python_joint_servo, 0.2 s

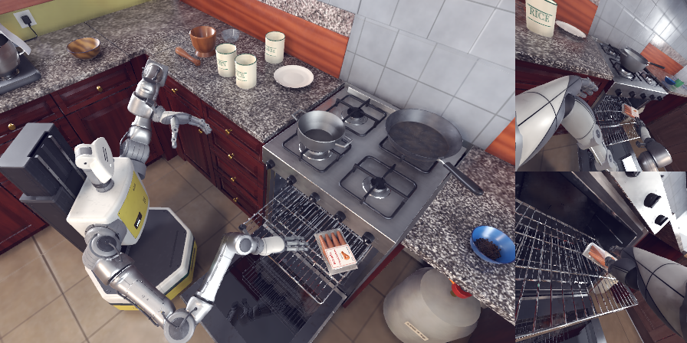R joints 56 46 -45 109 30 -73 55, 748 -158 604, 31 5 -95, 94 17 31, 40, tips 30 104 101, 29 155 105, 5 166 110, -19 157 105. L joints 137 93 -71 132 -82 81 -36, 393 150 950, 53 -69 -50, -73 -66 14, 104, tips 7 27 125, 25 -129 125, 7 -129 125, -11 -129 121. Torso joints 259. Camera 650 -646 1732, 0 63 -78, 100 1 0
right.servo_j([0.970, 0.810, -0.793, 1.910, 0.525, -1.274, 0.964])
right.gripper.move(0.040)
right.move_thumb(0.030, 0.104, 0.101)
right.move_index(0.029, 0.155, 0.105)
right.move_middle(0.005, 0.166, 0.110)
right.move_ring(-0.019, 0.157, 0.105)
left.servo_j([2.397, 1.618, -1.232, 2.298, -1.429, 1.419, -0.636])
left.gripper.move(0.104)
left.move_thumb(0.007, 0.027, 0.125)
left.move_index(0.025, -0.129, 0.125)
left.move_middle(0.007, -0.129, 0.125)
left.move_ring(-0.011, -0.129, 0.121)
torso.move(0.259)

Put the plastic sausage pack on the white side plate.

right.servo_j([0.969, 0.809, -0.794, 1.910, 0.523, -1.273, 0.965])
left.servo_j([2.396, 1.619, -1.232, 2.300, -1.430, 1.418, -0.635])
left.move_thumb(0.007, 0.026, 0.125)
left.move_index(0.025, -0.129, 0.124)
left.move_ring(-0.012, -0.129, 0.121)
